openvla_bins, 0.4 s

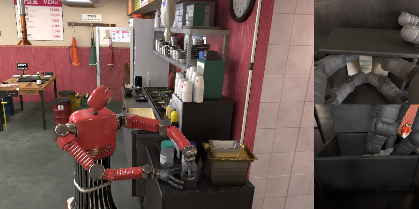R 166 491 1774, 98 17 -5, -9 28 -96, 126, tips 18 -82 142, 18 82 142, -18 82 142, -18 -82 142. L 208 484 1741, 5 85 53, -99 -1 10, 15, tips 18 14 146, 18 -17 147, -18 -7 146, -18 6 146. Camera 983, 3 -96 -28

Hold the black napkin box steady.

128 128 128 128 128 128 255 128 128 128 128 128 128 128 128 128 128 128 128 128 128 128 128 128 128 37 128 131 128 128 126 128 128 125 128 128 131 128
